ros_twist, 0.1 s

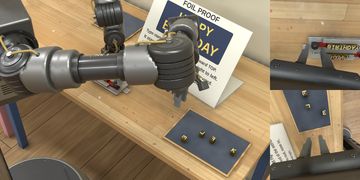R 523 -321 124, 0 0 -100, -91 -41 0, 23. L 407 -71 58, 1 0 -100, -22 98 0, 35. Base. Camera -10 -1035 1055, 32 63 -71, 89 -45 1

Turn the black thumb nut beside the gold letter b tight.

right_twist: {linear: {x: 0.000, y: 0.000, z: 0.000}, angular: {x: 0.00, y: 0.00, z: 0.00}}
right_gripper: {position: 0.023}
left_twist: {linear: {x: 0.045, y: 0.020, z: 0.270}, angular: {x: 0.00, y: 0.00, z: 0.00}}
left_gripper: {position: 0.070}
cmd_vel: {linear: {x: 0.000, y: 0.000}, angular: {z: 0.00}}
